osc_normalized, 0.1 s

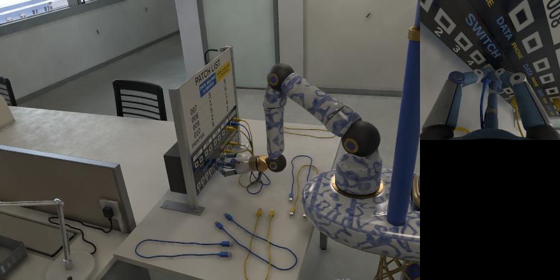R 598 -90 93, 98 -4 -21, 5 -92 38, 3, tips 0 -12 145, 3 1 141, -7 12 145. Base. Camera -5 1121 938, 41 -78 -47, -91 -40 -12

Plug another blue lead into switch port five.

[0.005, -0.001, 0.000, -0.003, -0.005, -0.005, 0.81, 0.000, 0.000, 0.000, 0.000, 0.000, 0.000, 0.000, 0.000, 0.000, 0.000, 0.000, 0.000]
